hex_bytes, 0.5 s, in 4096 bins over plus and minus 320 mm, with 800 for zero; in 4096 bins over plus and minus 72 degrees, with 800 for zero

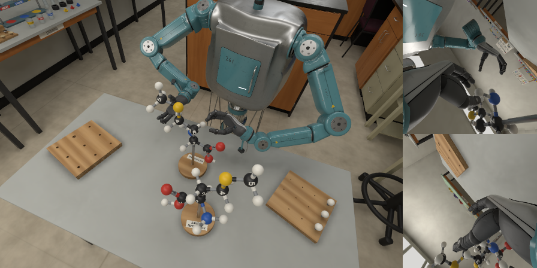R -120 605 642, -25 -65 -71, -39 74 -54, 88, tips 15 -4 125, 24 98 126, 7 99 126. L 68 609 560, -93 -18 -32, 26 31 -92, 34, tips 15 -22 124, 24 -72 126, 6 -71 126. Base. Camera 779, 4 77 64, 100 -5 0

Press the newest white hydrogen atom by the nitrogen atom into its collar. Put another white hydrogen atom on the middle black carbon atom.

7528127F18D27146E01688008008008008008008008008007A09307AD61D88B6F6A60800800800800807800800800800800800800
